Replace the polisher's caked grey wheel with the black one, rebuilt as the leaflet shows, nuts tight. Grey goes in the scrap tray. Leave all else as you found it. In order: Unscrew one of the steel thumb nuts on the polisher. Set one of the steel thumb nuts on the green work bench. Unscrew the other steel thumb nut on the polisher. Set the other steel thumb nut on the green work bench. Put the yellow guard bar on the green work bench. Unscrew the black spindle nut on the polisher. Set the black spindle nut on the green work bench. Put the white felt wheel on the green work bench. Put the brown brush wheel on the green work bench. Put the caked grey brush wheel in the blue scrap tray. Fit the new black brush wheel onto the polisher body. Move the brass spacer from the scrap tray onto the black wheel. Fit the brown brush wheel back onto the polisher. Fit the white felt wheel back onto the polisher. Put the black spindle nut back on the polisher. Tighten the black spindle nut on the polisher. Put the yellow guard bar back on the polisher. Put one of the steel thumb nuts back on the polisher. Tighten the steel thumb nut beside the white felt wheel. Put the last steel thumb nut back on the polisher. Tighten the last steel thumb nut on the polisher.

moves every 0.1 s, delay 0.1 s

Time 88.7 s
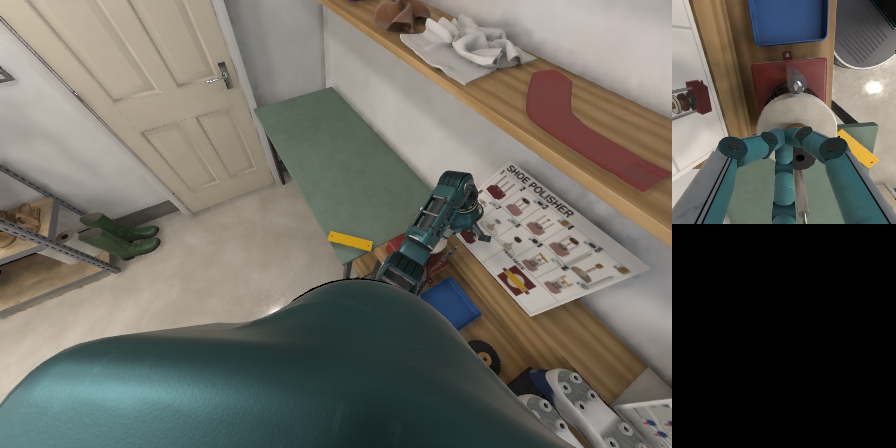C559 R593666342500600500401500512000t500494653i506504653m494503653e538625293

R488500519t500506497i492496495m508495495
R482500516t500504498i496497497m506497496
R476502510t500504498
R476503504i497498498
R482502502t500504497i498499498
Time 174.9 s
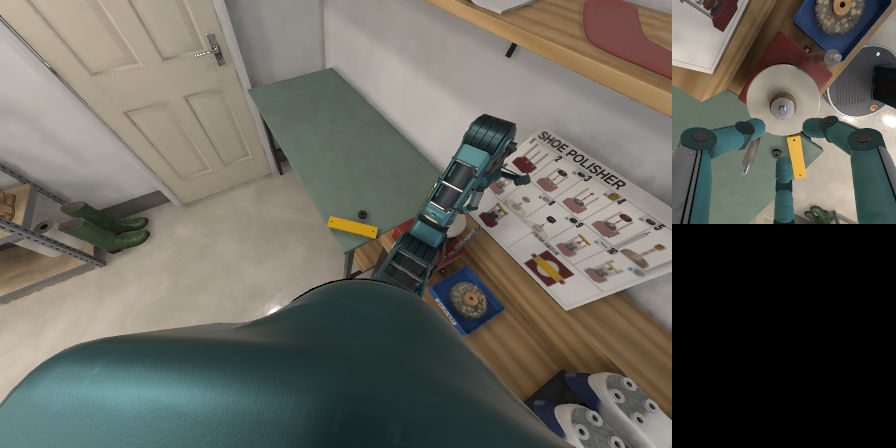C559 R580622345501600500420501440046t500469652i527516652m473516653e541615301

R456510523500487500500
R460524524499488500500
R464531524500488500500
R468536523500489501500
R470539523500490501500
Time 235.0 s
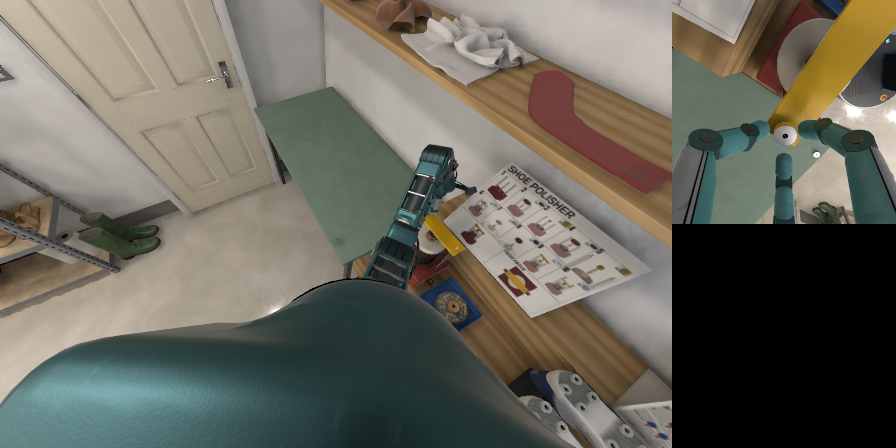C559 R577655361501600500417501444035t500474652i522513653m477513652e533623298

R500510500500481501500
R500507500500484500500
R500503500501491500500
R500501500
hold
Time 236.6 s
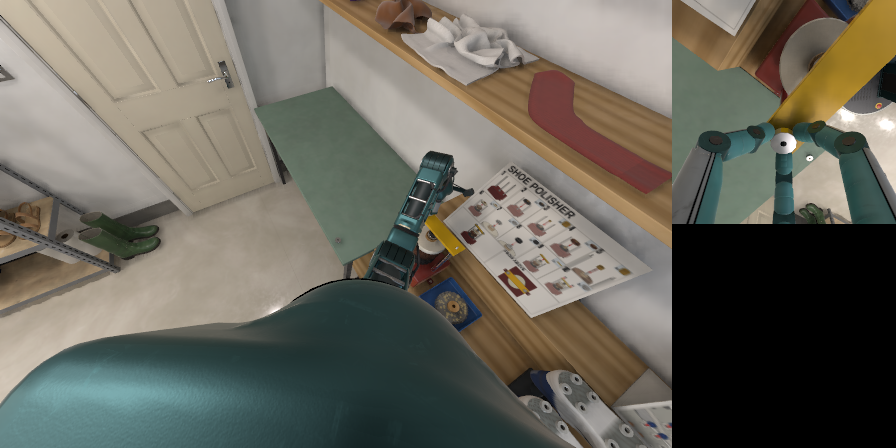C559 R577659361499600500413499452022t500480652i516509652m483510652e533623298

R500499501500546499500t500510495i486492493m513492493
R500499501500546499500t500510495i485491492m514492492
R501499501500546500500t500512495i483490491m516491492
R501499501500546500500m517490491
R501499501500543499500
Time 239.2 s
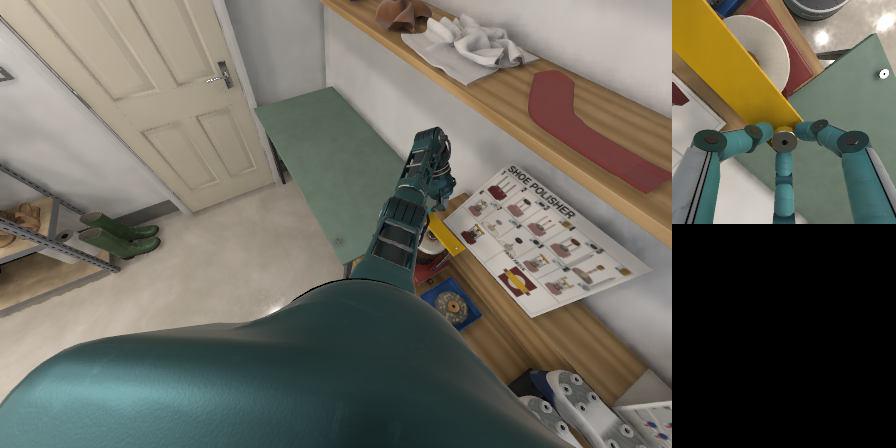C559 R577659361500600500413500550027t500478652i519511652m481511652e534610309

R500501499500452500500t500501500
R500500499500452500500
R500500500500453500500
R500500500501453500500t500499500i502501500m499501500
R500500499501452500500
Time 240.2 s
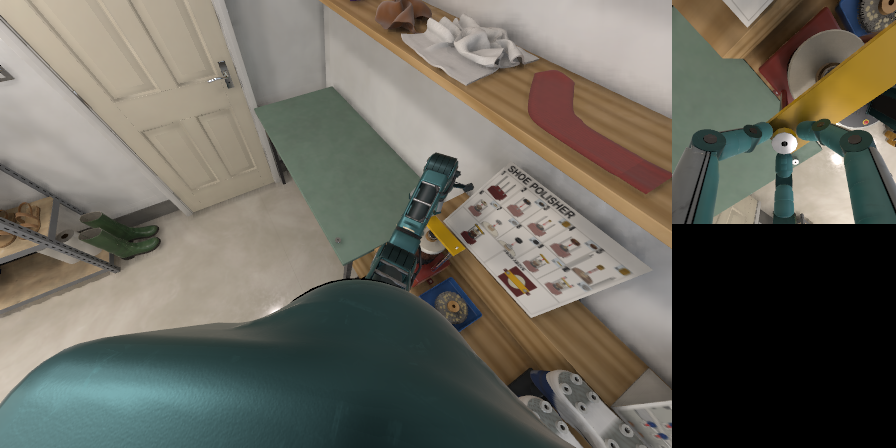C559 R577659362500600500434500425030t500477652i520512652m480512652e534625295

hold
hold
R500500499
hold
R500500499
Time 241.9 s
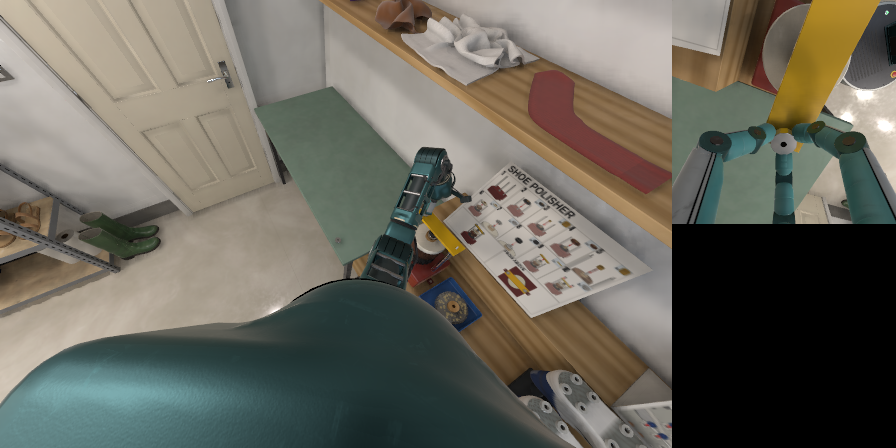C559 R577659361499600500402500482021t500482652i516509652m483510652e532621301

R500499500499546500500m517490491
R500500500500547500500
R500499500500543499500
R500499500499528499500
hold
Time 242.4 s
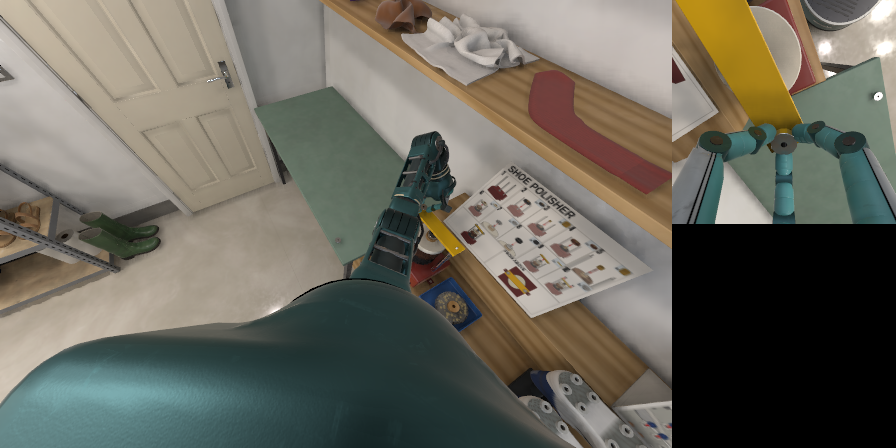C559 R577659361500600500415500552021t500482652i516509652m483510652e534608310

hold
hold
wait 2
R501499501
hold
R501499500501501500500
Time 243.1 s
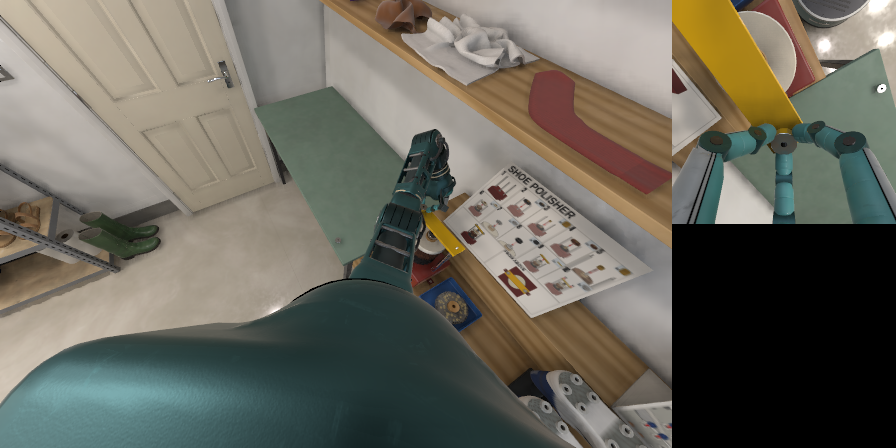C559 R577659361500600499415501553021t500482652i516509652m484509652e535607311

hold
hold
R501499501500515500500
R501499501500530500500
R501499501500532500500
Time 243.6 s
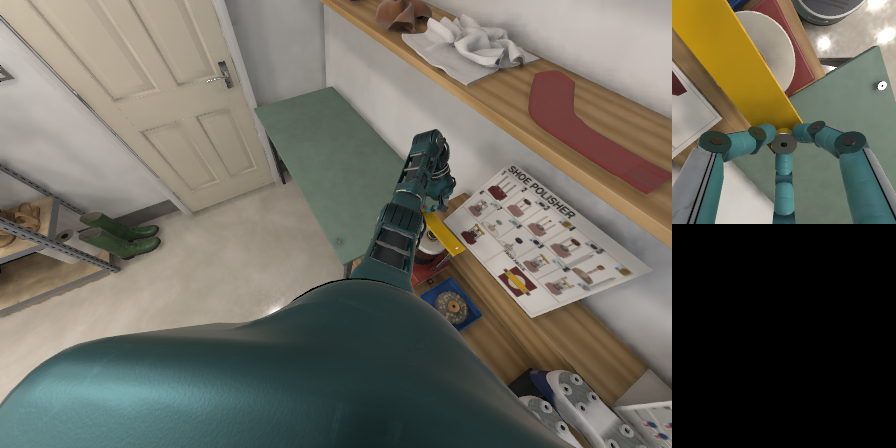C559 R577659361500600500424500564021t500482652i516509652m484509652e537601314

R501499500500519500500
hold
R500499500500502500500i484490491m516490492
hold
hold
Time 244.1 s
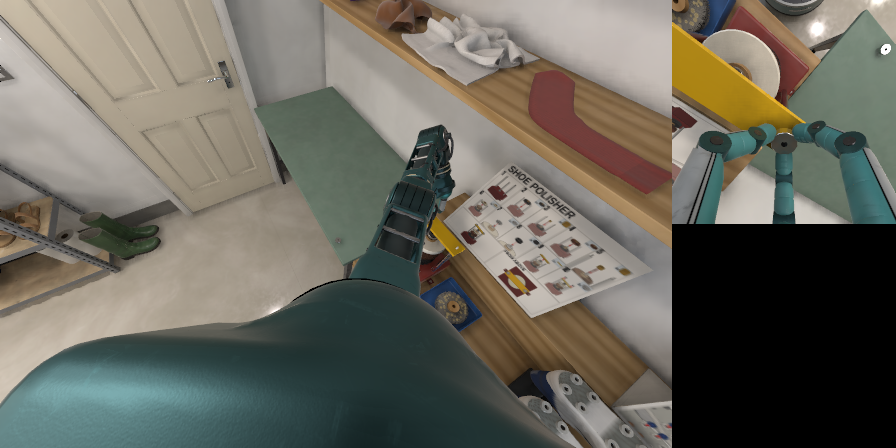C559 R577659361500600500440500580021t500482652i516509652m484509652e539595316

R501499501500499500500t500509497i490494495m510494495
R500499500500497500500t500501499i498499499m502499499
R500499500500496500500t500499500i501500500m499500500
R500500500500493500500t500499500m499501500
R500500501500478500500t500498500i501501500m498501500
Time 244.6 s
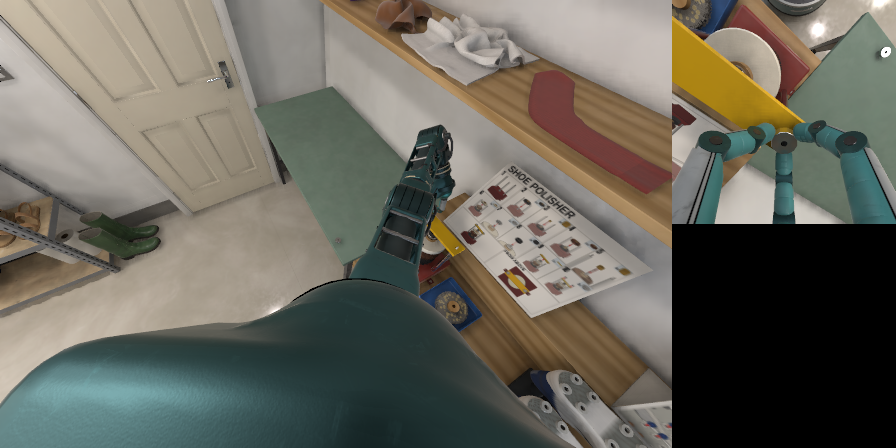C559 R577659361500600500436500577024t500480653i518510652m483510653e538598315

R500500500500463500500i501501499
R500500499500454500500t500498499
R500500499500452500500
R500501499500466499500
R501501499500485499500m499501499
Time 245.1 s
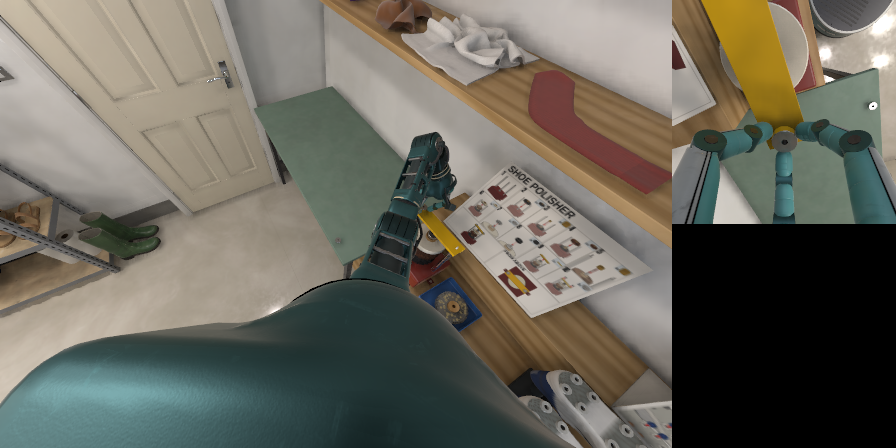C559 R577659362500600500402500519028t500477652i519511651m481511653e533615306

Ri501500501m499501500
Rt500499501
hold
hold
R499500500
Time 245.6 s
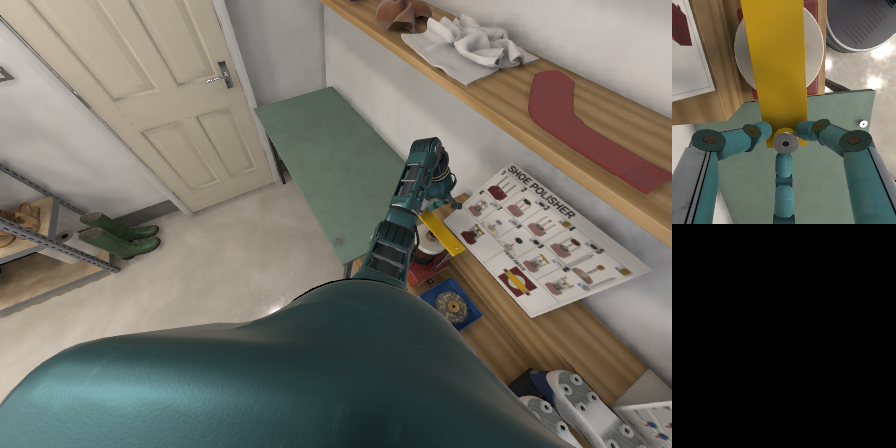C559 R577659361500600500401500513031t500476653i520512652m480512653e533616305

R499500499
R499500500
hold
hold
hold
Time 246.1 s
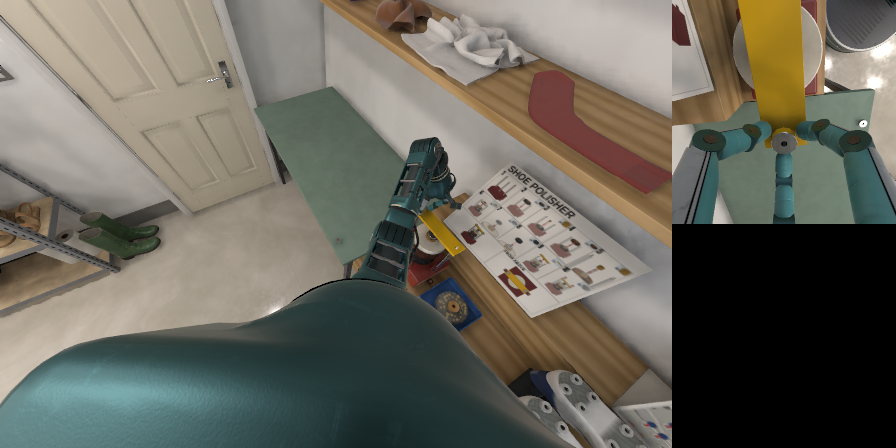C559 R577659361500600500401500513031t500476653i520512652m480512653e532616305

R500500499500502501500t500505500i496498500m504498500
R500500499500504501500t500506500
R500500500500506500500t500506500i496498500m505497500
R500500500500509500500t500501500m501500500
R500500500500523500500t500506497i493496496m507496496
R500501500500535500500t500511494i486492492m514492492
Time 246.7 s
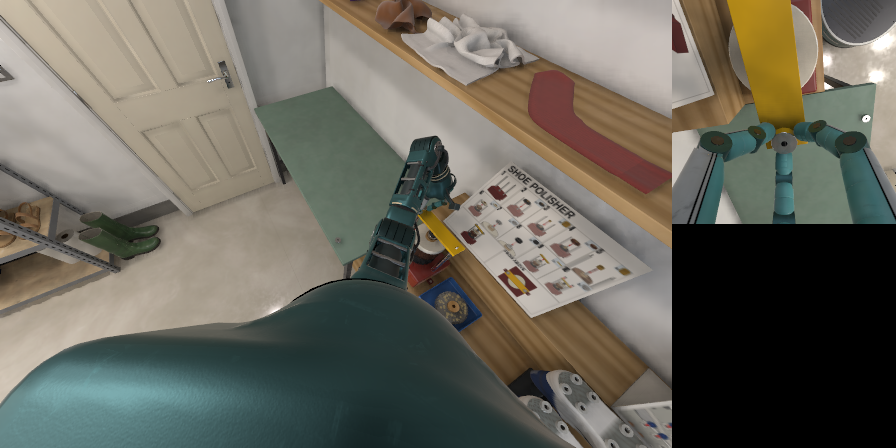C559 R577659361500600500403500525024t500480653i518510653m482510653e533613308

R500500500499527500500t500515493i482490490m519489489
R500499500499512500500m518490490
hold
Rt500513494
hold
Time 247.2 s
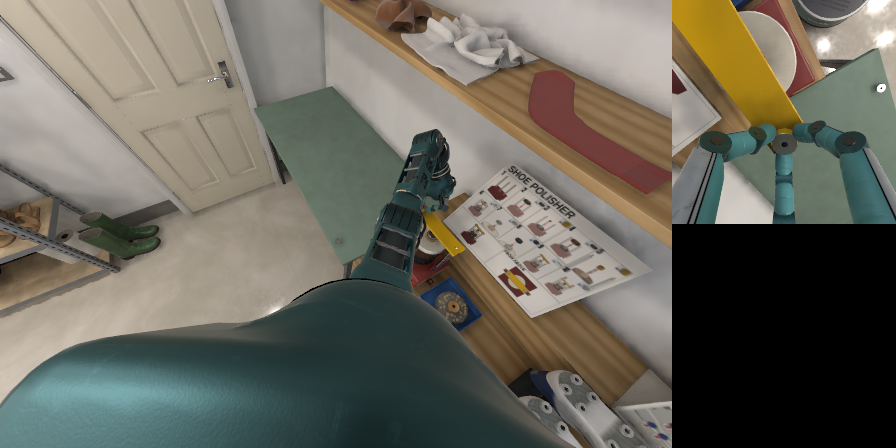C559 R577659361500600499416500554021t500482652i516509652m483510652e535607311

hold
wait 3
R500499501501516500500
R500499501501532500500
R500499501500532500500
R500499501499518500500
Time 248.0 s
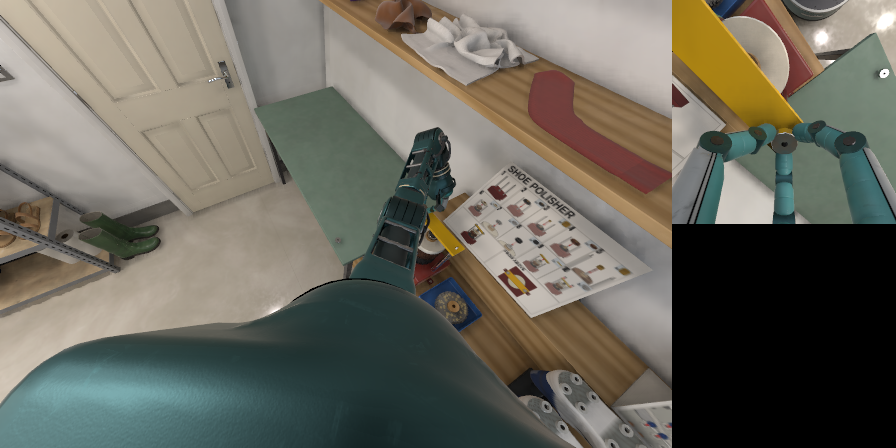C559 R577659361500600500433500574021t500482652i517510652m483510652e538597316

R500499501500507500500
hold
Rm516491491
hold
Rt500508497i490494495m509495496
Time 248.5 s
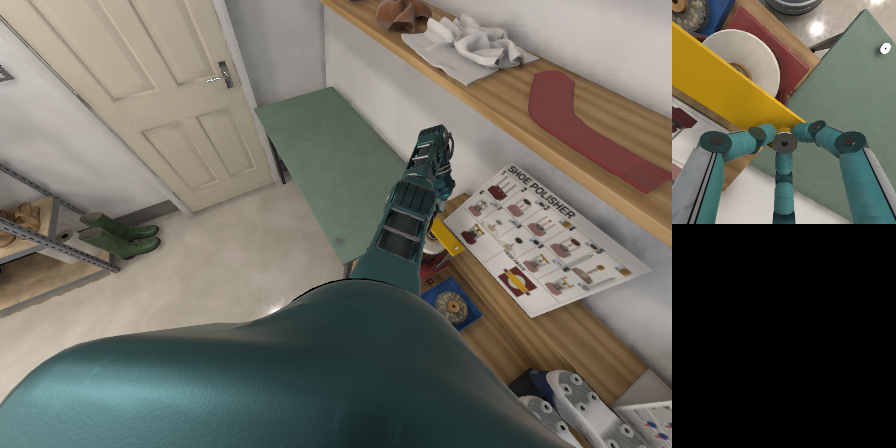C559 R577659361500600500440500580021t500482652i517510652m484509652e539595316

R500498500t500501500i499499500m501499500
Rt500499500i501500500m499500500
R500498500t500499500i501501500m499501500
R499493500500499500500t500498499i501501499m498501499
R499483501500496500500t500498499i502501499m498501499
R495479501500491500500t500495499i504502499m496502500
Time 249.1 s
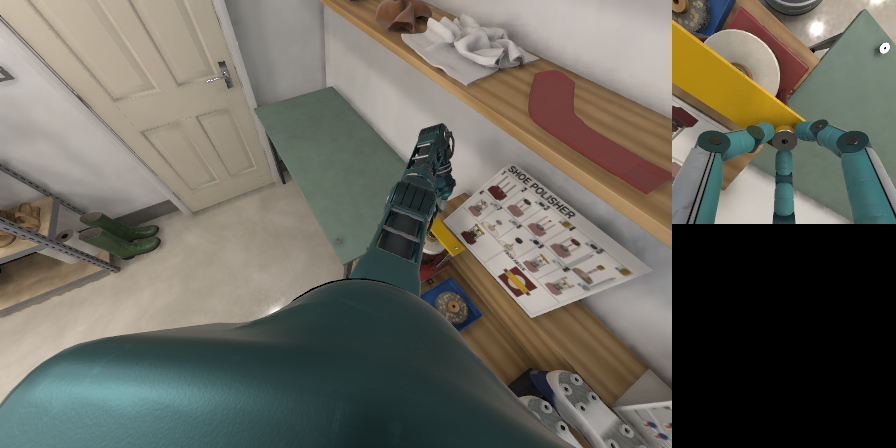C559 R577657361500600500440500580026t500479653i519511652m482510652e538596316

R488484503500485500500t500496500i503502500
R481492505499482500500m497502501
R478499507499481500500
R477505508500480500500
R478509508500480500500
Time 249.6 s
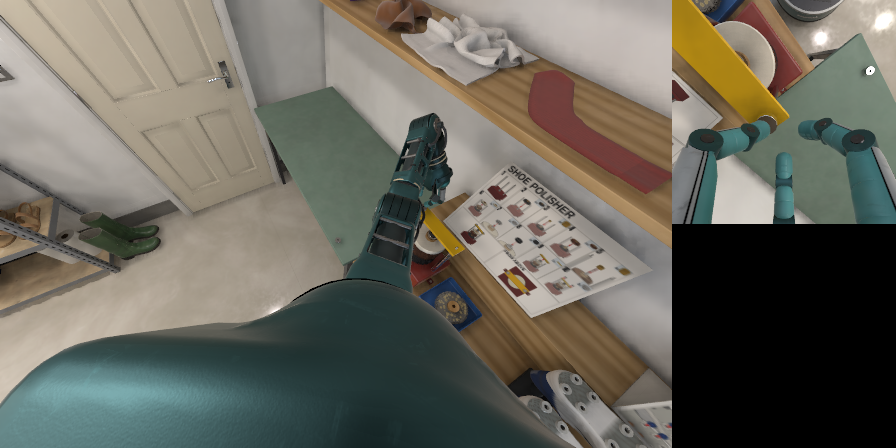C559 R570651364500600500422500562034t500475652i522513652m478513652e532604314

R479511507500480500500
R479512506500480500500
R479514506500481500500
R479514506500481500500
R479515506501480500500
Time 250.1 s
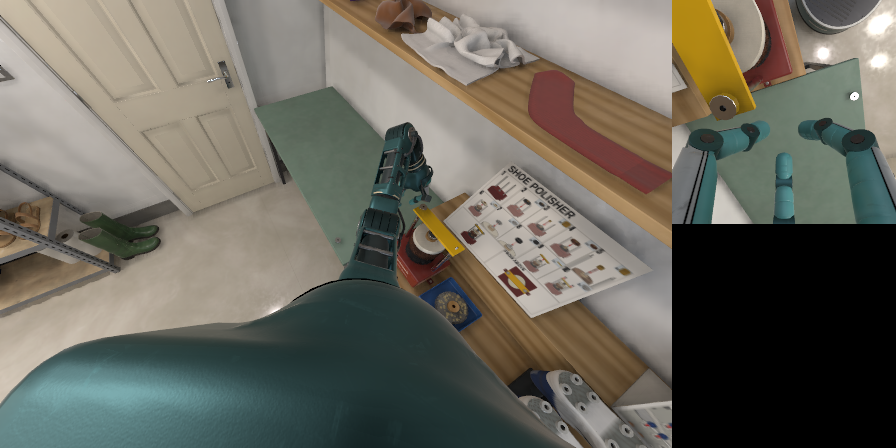C559 R558658368500600499404500528034t500475652i522513652m478513653e523614310

R479516505501480500500
R479517504500481500500
R480518503500481500500
R479519503500480501500
R479520503500480501500
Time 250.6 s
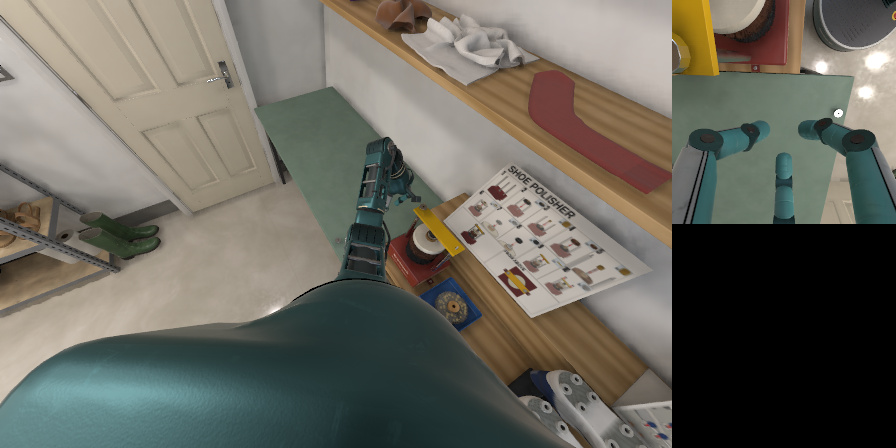C559 R547666370500600500400500492034t500475652i522513652m478513653e516622305

R479520502501481500500
R479521501501481500500
R479521500500480500500
R479521500500480500500
R478522500501481500500
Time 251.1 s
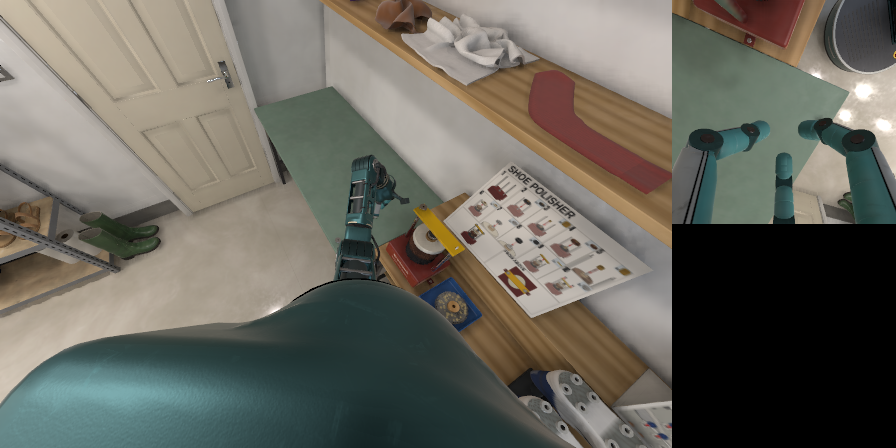C559 R536677371500600499409500458034t500475652i522513652m478513653e511629298

R478524499501481501500
R478524498500480501500
R478525498500480500500
R477526498501481500500
R477527496501481500500
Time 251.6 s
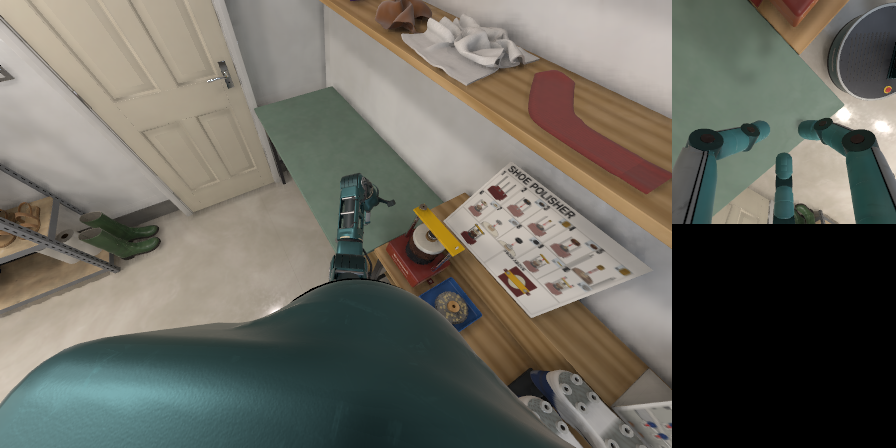C559 R525690370500600499430500429034t500475652i522513652m478513653e508634291

R477527496500480500500
R477528495500480501500
R477529494500481501500
R476531493501481501500
R477532494501481500500
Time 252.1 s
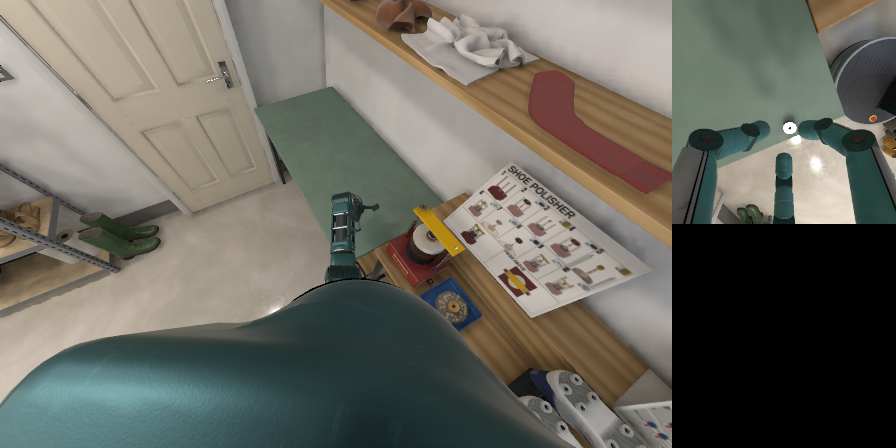C559 R514703368500600499455499411034t500475652i522513652m478513653e505637287

R478534493501481500500
R481532494501483500500
R488527495500488501500
R494517498500493501500
R498508500
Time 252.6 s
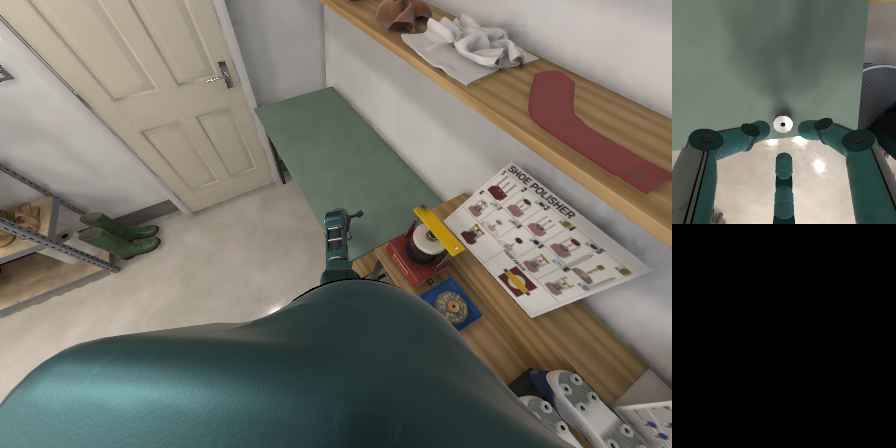C559 R504720365500600499486499401034t500475652i522513652m478513653e503637287

R500502500501499500500
hold
R500500499500500500500
R500504500
R500513501
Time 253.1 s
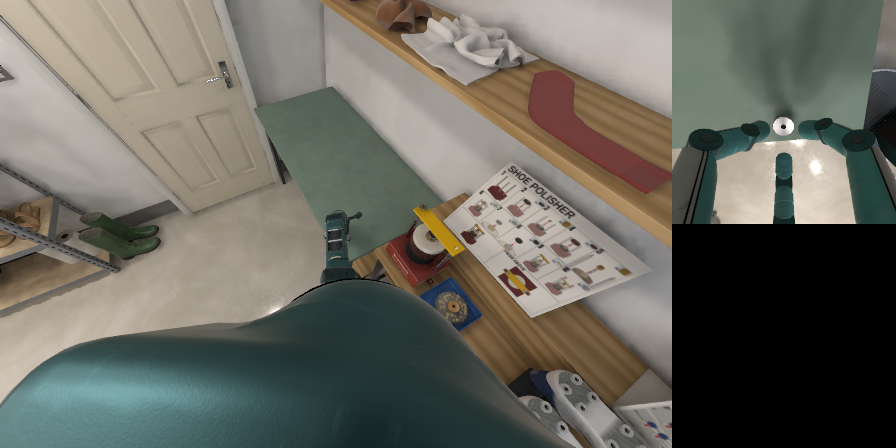C559 R503721364500600500487500401034t500475652i522513652m478513653e503637287

R501519502
R501519501
R501514500
R500507500
hold
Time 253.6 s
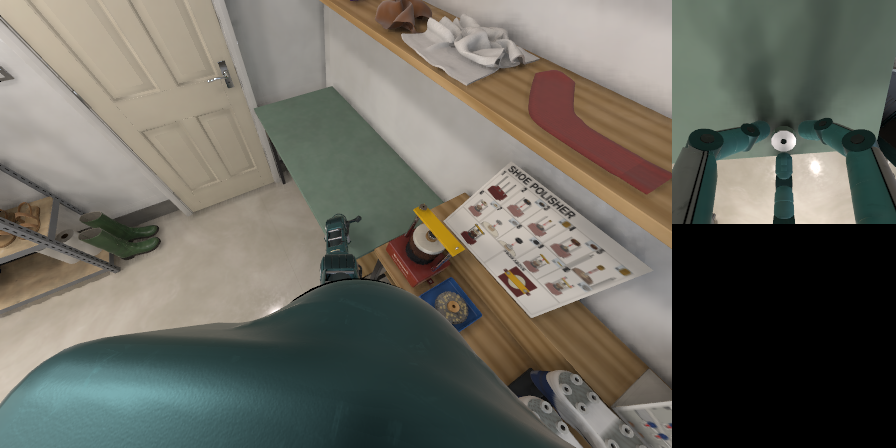C559 R504729364500600500487500401034t500475652i522513652m478513653e503632294

hold
hold
hold
R500501500
R500501499
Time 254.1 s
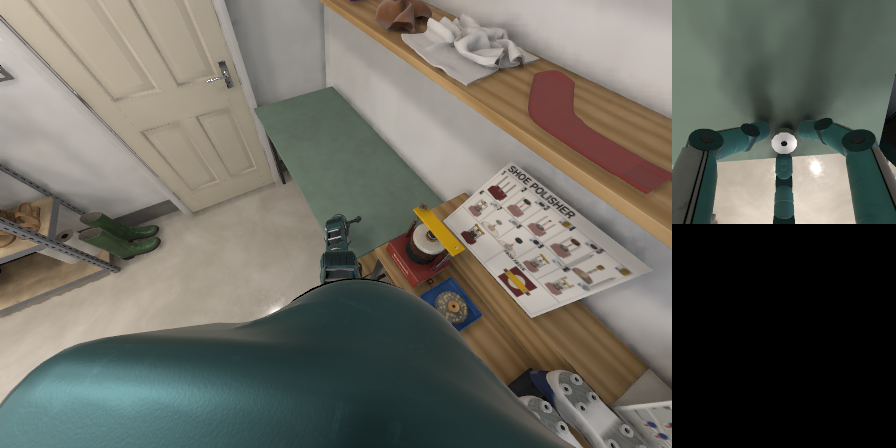C559 R504729365500600500487500401034t500475652i522513652m478513653e503631295

hold
hold
hold
Rt500504500i496498500m505497500
hold
Rt500504500m505497500
